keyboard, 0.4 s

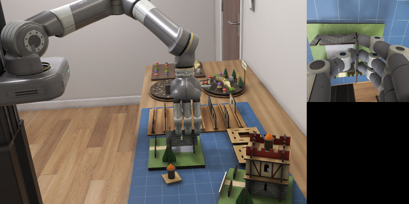R 73 517 1032, -1 99 -17, -5 -17 -98, 0, tips 0 -13 175, 30 8 178, 0 8 177, -30 9 177. Base. Camera 624, -3 37 93, 100 8 0

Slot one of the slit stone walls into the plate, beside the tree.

> d1 f4
